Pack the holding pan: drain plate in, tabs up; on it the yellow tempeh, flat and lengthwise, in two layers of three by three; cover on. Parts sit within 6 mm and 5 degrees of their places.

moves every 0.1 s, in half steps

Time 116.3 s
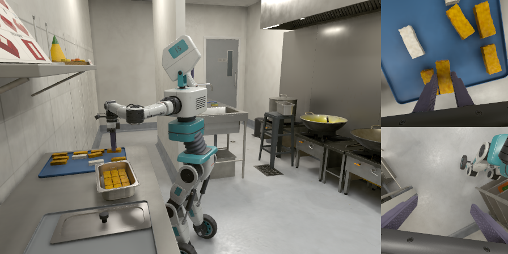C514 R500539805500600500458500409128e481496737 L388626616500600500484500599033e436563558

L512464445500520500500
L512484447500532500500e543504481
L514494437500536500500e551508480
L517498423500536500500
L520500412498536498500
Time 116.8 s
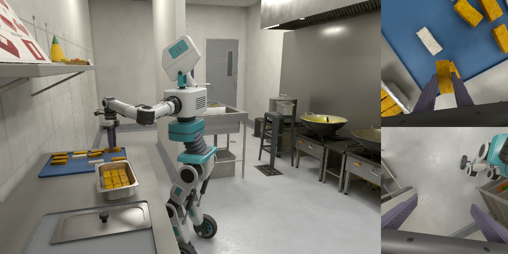C514 R500539805500600500458500409128e481496737 L392620598499600501511499599033e451563553

L520500410498536498500
L518500413498536500500
L520500412500536500500e558504494
L520500412500538500500e552506496
L520500412498538500500e546504499
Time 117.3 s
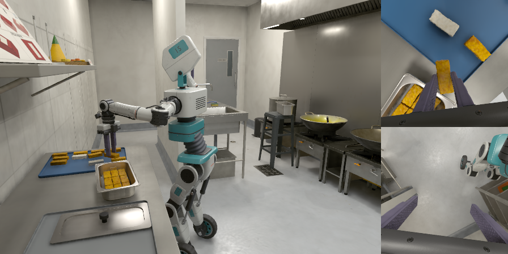C514 R500539805500600500458500409128e481496737 L397620574500600501544499590033e468564551

L518500413498536500500e538502503
L518500413498536500500e532502502
L520500412500538500500e528502502
L520500412500538500500e522498500
L520500412498536500500e518498503
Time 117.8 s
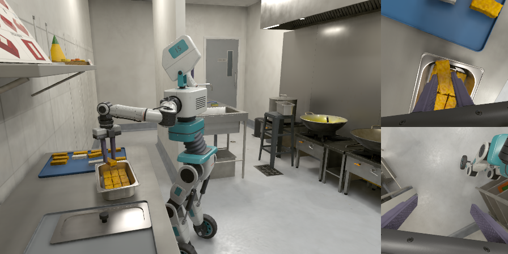C514 R500539805500600500458500409128e481496737 L402621550500600501572499569033e476564551

L520500412498536500500e510500501
L520500412498536500500e504498500
L518500414498536500500e500496500
L515498427498532500500e496496498
L512500443498526500500e494498498
